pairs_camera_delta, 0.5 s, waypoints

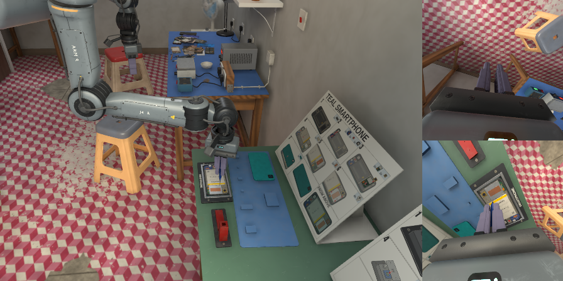R 30 93 971, -3 81 58, -97 -17 20, 7. L -339 -305 1328, -3 82 57, -31 -55 77, 15. Base. Camera 721, 3 -82 -58

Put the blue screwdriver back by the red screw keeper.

R: position x=-5 y=+4 z=+5 rotation rx=-1.3 ry=+44.4 rz=+31.8 grip=-7 | L: position x=-1 y=+0 z=+0 | base forward=+0 left=+0 turn_left=+0.0
